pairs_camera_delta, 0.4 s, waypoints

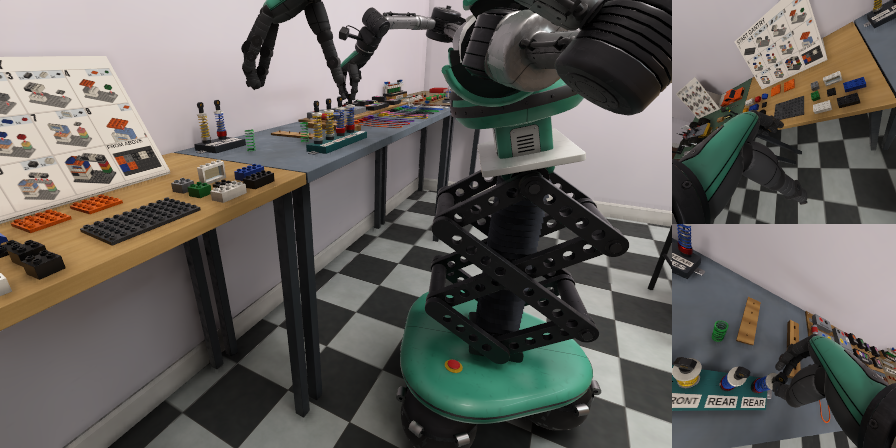R 43 -411 1164, 4 91 41, -61 -30 73, 17, tips 15 31 124, 24 63 125, 7 63 125, -9 40 58, -22 41 52. L -55 -210 522, 4 91 42, 99 1 -12, 96, tips 15 12 123, 21 -106 124, 4 -106 125, -13 -107 122, -28 -104 102. Base. Camera 1042, -3 -91 -41

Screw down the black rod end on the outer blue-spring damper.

R: position x=+2 y=+0 z=+0 rotation rx=-1.7 ry=-47.0 rz=-21.2 grip=+7 thumb thumb_x=+0 thumb_y=-4 thumb_z=+0 index index_x=+0 index_y=+3 index_z=+0 middle middle_x=+0 middle_y=+3 middle_z=+0 ring ring_x=-1 ring_y=+0 ring_z=+7 little little_x=+0 little_y=-1 little_z=+5 | L: position x=+0 y=+0 z=+0 | base forward=+0 left=+0 turn_left=+0.0
